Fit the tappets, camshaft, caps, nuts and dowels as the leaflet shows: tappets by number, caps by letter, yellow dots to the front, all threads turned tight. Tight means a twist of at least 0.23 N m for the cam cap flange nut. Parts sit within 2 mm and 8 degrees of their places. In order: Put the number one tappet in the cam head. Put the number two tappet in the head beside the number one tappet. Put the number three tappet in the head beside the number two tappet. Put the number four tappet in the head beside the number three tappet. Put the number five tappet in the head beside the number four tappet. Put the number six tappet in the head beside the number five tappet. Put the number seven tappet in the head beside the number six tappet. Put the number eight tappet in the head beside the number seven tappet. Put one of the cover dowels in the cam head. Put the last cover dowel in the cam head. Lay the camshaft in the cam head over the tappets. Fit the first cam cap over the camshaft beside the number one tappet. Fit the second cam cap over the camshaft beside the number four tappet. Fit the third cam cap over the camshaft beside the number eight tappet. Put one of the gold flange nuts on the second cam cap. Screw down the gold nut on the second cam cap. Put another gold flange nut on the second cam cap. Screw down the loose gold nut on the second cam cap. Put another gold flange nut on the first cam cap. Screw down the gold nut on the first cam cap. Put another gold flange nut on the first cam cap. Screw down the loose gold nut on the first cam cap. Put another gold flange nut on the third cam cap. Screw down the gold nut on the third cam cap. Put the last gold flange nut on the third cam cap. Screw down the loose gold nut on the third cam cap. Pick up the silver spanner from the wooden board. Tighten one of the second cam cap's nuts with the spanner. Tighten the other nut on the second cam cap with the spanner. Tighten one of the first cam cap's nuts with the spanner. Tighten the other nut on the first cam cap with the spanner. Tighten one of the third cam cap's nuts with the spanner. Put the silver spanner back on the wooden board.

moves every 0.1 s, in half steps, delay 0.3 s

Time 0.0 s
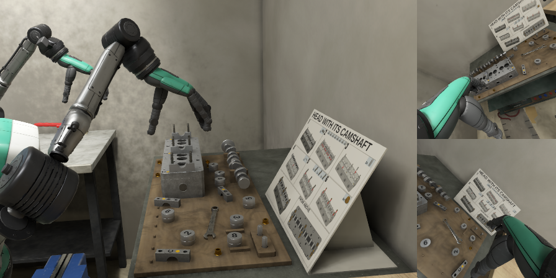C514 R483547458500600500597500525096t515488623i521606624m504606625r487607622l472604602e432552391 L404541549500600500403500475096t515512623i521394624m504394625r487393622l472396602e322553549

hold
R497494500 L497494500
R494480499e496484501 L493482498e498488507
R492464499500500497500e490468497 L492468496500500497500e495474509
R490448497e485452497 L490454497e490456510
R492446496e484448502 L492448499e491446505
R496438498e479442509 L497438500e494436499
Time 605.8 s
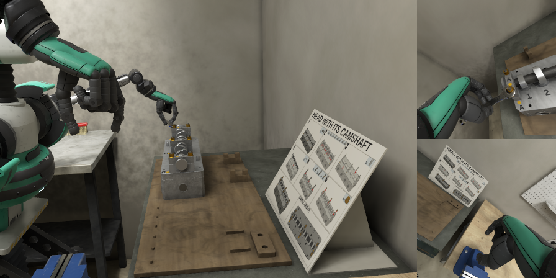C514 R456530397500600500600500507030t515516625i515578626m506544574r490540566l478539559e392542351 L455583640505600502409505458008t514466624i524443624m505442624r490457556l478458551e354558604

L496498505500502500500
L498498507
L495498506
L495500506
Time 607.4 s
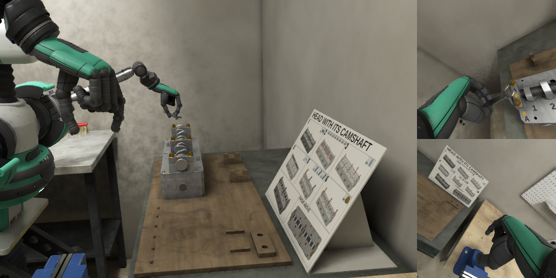C514 R456530397500600500600500507030t515516625i515578626m506544574r490540566l478539559e392542351 L465575639506600502410506458008t514465624i524442624m505442624r490457556l478458551e361553606

hold
L502498499
hold
L500498500
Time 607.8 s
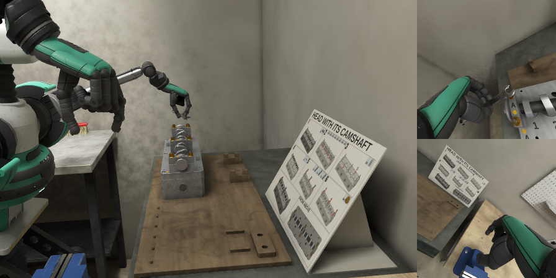C514 R456530397500600500600500507030t515516625i515578626m506544574r490540566l478539559e392542351 L470575638506600503409506459008t515465624i524442624m505442624r490457556l478458551e366551607

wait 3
L500498497
L501498494 B500502500
L502498493 B499503500
L501500492 B499505500
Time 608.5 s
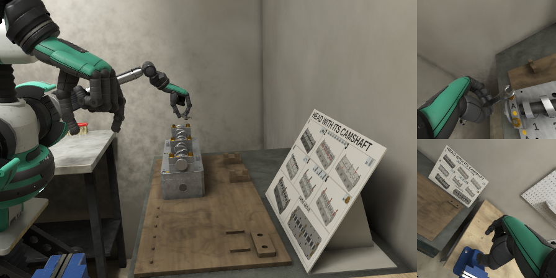C514 R456530397500600500600500507030t515516625i515578626m506544574r490540566l478539559e392542351 L470575638506600503409507459008t515465624i524442624m505442624r490457556l478458551e366551607

L501500489 B498506500
L503498485 B498509500
L507500482 B498510500
L506500478 B498511500
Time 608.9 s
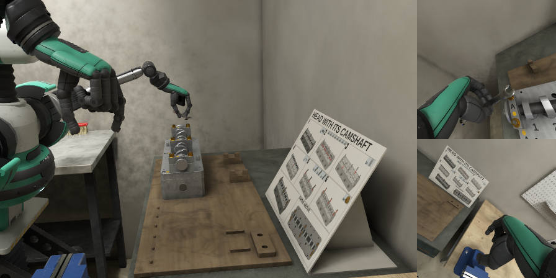C514 R455530398500600500600500507030t515516625i515578626m506544574r490540566l478539559e391542353 L470575637506600503409507459008t515465624i524442624m505442624r490457556l478458551e366551609

L507502477 B497512500
L508498471 B497514500
L508496471 B497515500
L509498470 B497515500
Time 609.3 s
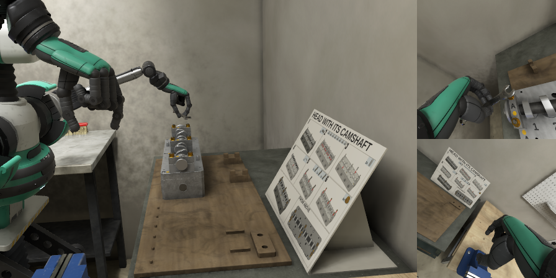C514 R454530402500600500600500507030t515516625i515578626m506544574r490540566l478539559e390542357 L470576638506600503409507459008t515465624i524442624m505442624r490457556l478458551e364551613

L509500470 B496516500
L510498467 B496517500
L509498465 B496517500
L509500465t502475490i497511496 B497517500
